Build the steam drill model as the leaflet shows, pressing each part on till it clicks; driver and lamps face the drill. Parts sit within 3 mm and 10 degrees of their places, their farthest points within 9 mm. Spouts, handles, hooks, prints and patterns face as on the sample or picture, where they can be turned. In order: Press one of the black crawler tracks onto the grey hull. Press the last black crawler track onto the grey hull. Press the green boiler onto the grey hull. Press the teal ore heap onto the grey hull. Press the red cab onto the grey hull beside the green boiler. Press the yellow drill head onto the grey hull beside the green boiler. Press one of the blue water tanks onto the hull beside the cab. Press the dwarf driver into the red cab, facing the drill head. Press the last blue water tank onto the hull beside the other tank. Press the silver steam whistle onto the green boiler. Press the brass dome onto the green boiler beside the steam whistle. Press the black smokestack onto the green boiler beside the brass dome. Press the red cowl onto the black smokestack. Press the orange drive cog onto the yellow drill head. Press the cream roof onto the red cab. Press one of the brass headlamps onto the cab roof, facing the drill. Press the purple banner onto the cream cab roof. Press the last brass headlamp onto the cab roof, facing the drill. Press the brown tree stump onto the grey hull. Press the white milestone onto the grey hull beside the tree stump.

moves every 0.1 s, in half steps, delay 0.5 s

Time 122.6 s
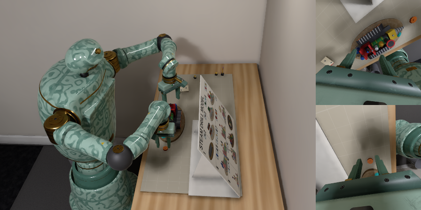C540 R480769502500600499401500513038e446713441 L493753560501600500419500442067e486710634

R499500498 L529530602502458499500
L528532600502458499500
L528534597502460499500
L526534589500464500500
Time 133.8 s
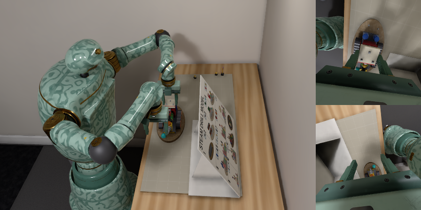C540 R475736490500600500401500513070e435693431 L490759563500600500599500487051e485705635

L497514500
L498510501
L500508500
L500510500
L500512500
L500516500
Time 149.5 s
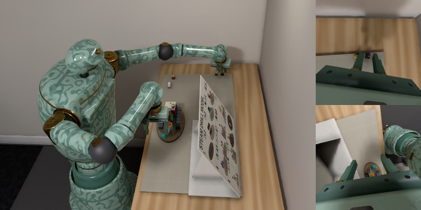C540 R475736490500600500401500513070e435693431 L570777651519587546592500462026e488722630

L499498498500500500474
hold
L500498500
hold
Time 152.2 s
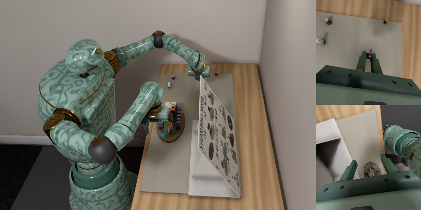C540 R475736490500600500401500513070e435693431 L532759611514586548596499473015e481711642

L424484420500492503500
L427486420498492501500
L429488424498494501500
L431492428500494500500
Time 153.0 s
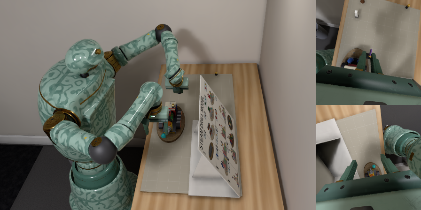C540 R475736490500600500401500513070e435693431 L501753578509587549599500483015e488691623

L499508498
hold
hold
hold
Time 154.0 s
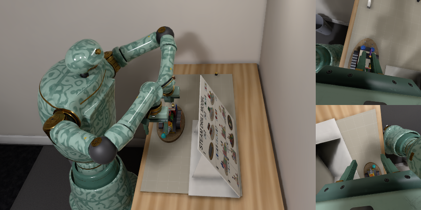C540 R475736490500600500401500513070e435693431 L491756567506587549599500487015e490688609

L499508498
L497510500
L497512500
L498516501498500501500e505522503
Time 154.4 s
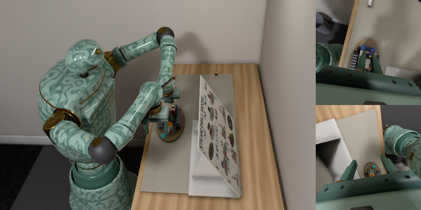C540 R475736490500600500401500513070e435693431 L491757567506587549599499488015e490689609

L499518498
L497524500
L497528500
L498528501
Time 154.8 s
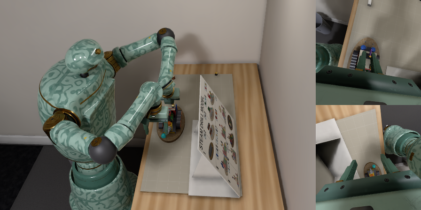C540 R475736490500600500401500513070e435693431 L491759567507587549599499488015e491690609

hold
R503500500
hold
L498524501
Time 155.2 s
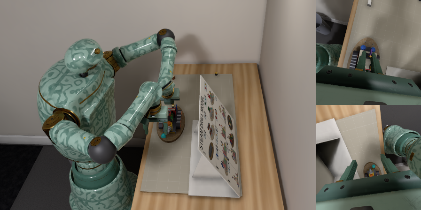C540 R475736491500600500401500513070e435693431 L491759567508586550599498488015e491691608

L498514501
L498504501
L497502500
L497502500497500500510
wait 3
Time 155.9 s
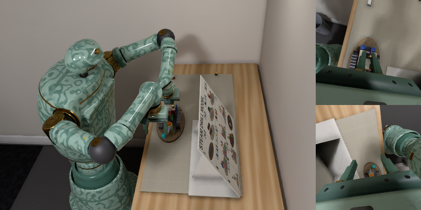C540 R475736490500600500401500513070e435693431 L491759567507586550599499488015e491691608

hold
hold
L498496501
L498478501
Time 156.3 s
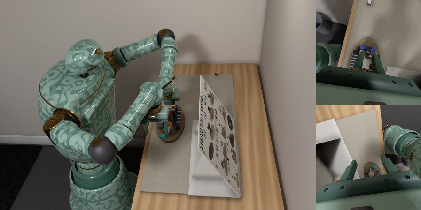C540 R475736490500600500401500513070e435693431 L491759567507587549599499488025e491691609

L501454502497496500503
L508428509490488501500
L517416523486482502500
L533430545483476501500
L549454563482474500500e472508590
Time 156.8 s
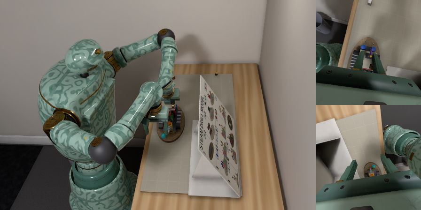C540 R475736490500600500401500513070e435693431 L491759567507587549599499488025e491691609

L559480576480474498500
L562502579480476498500
L562514579482476497500
L565520579482474494500
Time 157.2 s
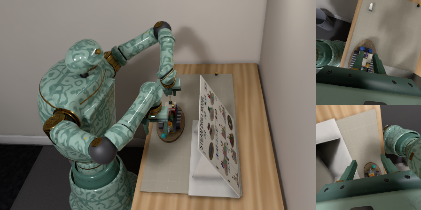C540 R475736490500600500401500513070e435693431 L492745569503590543600499496028e486682616

L565522579482474494500
L565522579484476493500
L566522578482476492500
L568522579482474492500
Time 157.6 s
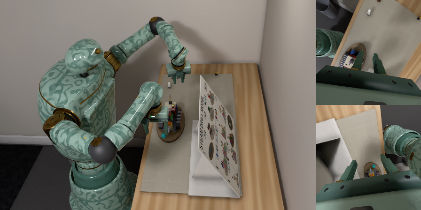C540 R475736490500600500401500513070e435692431 L504740584496596529599500515028e480687635

L566520580484474490500
L568520579484476487500
L568522579484476487500
L568522579484474487500
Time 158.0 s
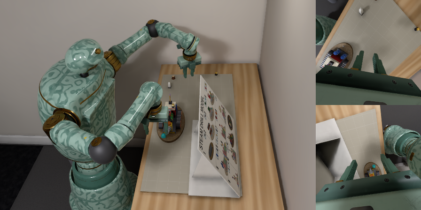C540 R475736490500600500401500513070e435692431 L518744601495599514594500533028e474697648

L569522578485474486500
L569524578485476486500
L568530576486476483500
L565540570486474483500
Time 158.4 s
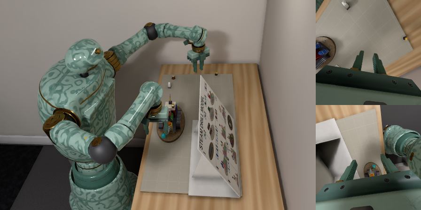C540 R475736490500600500401500513070e435692431 L533749618500600500587500550028e471703654

L559558563489474483500
L547570549490476485500
L530568529493482485500
L516556513495488488500
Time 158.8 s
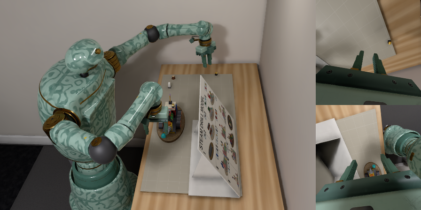C540 R475736490500600500401500513070e435692431 L547753636509599488576501565028e471707653

L505538503498494494500
L503520497
L502508496
hold
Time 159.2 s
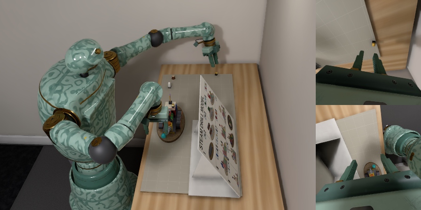C540 R475736490500600500401500513070e435692431 L558763648520596482564501577028e476713649

hold
hold
hold
L497514500500490500500
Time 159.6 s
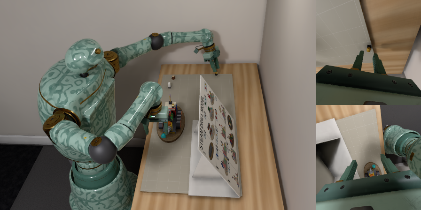C540 R475736490500600500401500513070e435692431 L561774651527594480558501582028e475717649

L497528500500484500500e489502509
L497528500499488498500e494502508
L500518500
L500512500
L499508498500500500472
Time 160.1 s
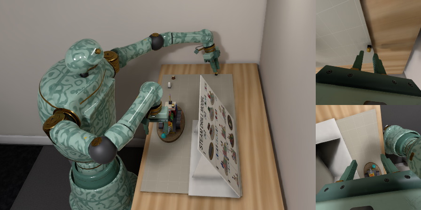C540 R475736490500600500401500513070e435692431 L562774651527594480558500582028e475717649

hold
hold
L498500501
hold
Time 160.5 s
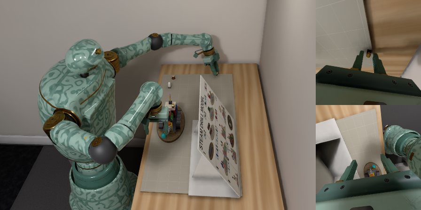C540 R475736490500600500401500513070e435693431 L561779651529594482551500586028e474718650

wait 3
L497496500
L492480491500504500500
L483460480500508500500
L464448455500516500500
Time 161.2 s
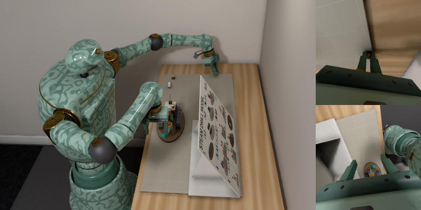C540 R475736490500600500401500513070e435693431 L561781651529594482551501586012e474718650

L444446432500524500500
L431450417500528500500
L427454412498530501500
L428456409497530503500
L428456409497530503500
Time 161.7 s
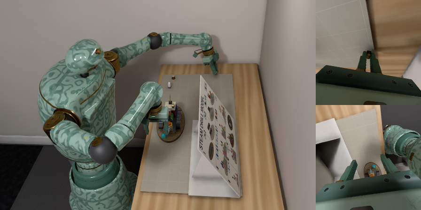C540 R475736490500600500401500513070e435693431 L560777649529594481553500585012e472717653

L428456409498530501500
L426456410498530501500
L426456410498530501500
L426456410498530501500
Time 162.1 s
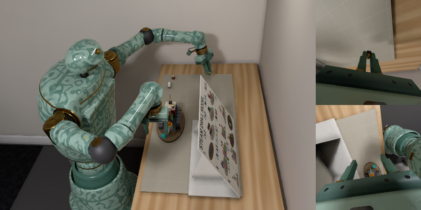C540 R475736490500600500401500513070e435693431 L546766632526594477568499573012e462713662

L426456410500532503500e513482494
L426456410500532503500
L428456409498530501500
L426456410498530501500
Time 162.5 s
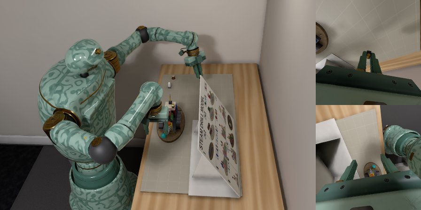C540 R475736490500600500401500513070e435693431 L531757613520594472583499556012e457712664

L426456410498530501500
L426458410498530501500
L424474407498532501500
L426496410498532501500
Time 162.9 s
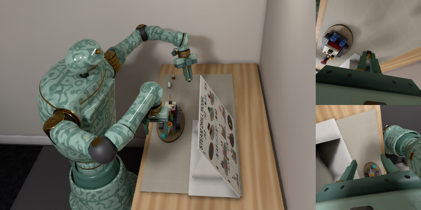C540 R475736490500600500401500513070e435693431 L515748595513594469593499537012e459709663

L438536427500530503500
L456570448498528501500
L474574472497522503500
L487562488498514501500e508522494
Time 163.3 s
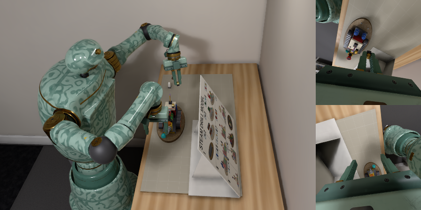C540 R475736490500600500401500513070e435693431 L500739576506594467599499516012e466705658

L495542497500508500500
L497522500
L500508500
hold
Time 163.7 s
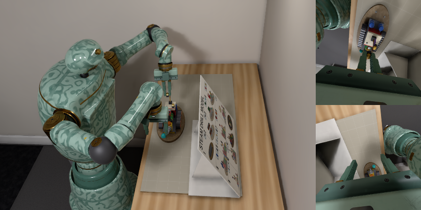C540 R475736490500600500401500513070e435693431 L487746561498594467600500494012e475705649

hold
hold
hold
L497502500
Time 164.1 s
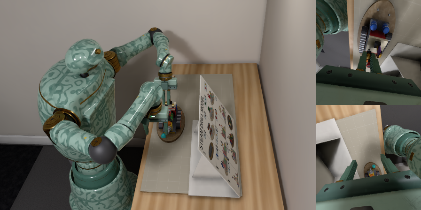C540 R475736490500600500401500513070e435693431 L485756559495594466599500487012e476709649

L499506498499498498500
L499508498
L499508498
L498508501
L500510500
L499512498
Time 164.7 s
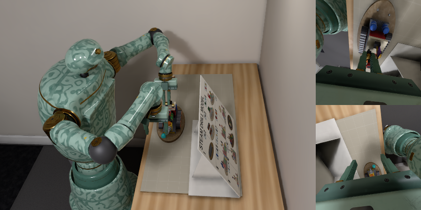C540 R475736490500600500401500513070e435693431 L486756559495594466599500487012e476709649

L499514498
L500520500
L499522498
L499528498
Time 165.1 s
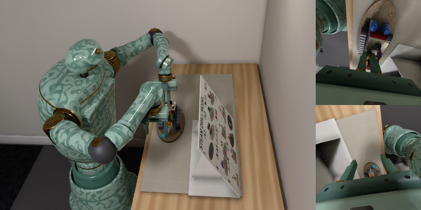C540 R475736490500600500401500513070e435693431 L485758559496594466599499488012e476710649

L499532498
hold
hold
hold
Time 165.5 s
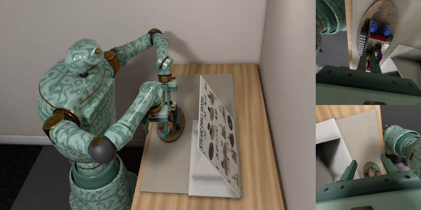C540 R475736491500600500401500513070e435693431 L485759559497594465599499488012e476710649

L499516498
L500504500
L499502498
L499502498503500500510
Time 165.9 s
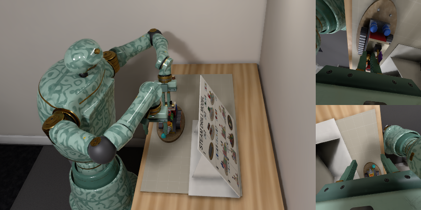C540 R475736490500600500401500513070e435693431 L485759559497593464599498488012e475711650

L499502498502500499506
L500500500500500500500
hold
L500494500
L500474500
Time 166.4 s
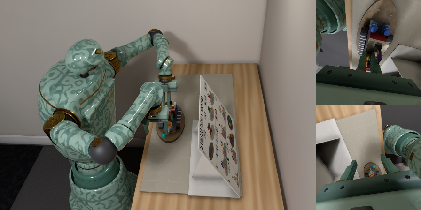C540 R475736490500600500401500513070e435693431 L485759559496594465599500488012e476711649

L500448503
L501424517504498499500
L503412537510494499516
L507436570510492499500
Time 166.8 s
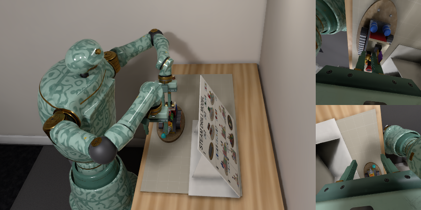C540 R475736490500600500401500513070e435693431 L485759559496594466599500488018e476711649

L512472600511492501500
L514508615513492500500
L514532615513492500500
L511544614513492500500
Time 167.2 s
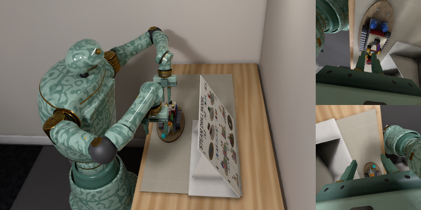C540 R475736490500600500401500513070e435693431 L486749560497594467599499489018e475706649

L512546616513492500500
L512548616514492501500
L512548616514492501500
L511546614513492500500
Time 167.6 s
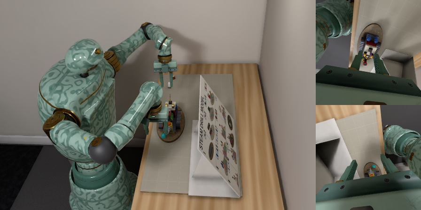C540 R475736491500600500401500513070e435693431 L488741579499597474600499495034e464705659

L511546614513492500500e439518521
L512546616514492501500e448518516
L512546616514492501500e457516511
L511548612514492501500e464512510
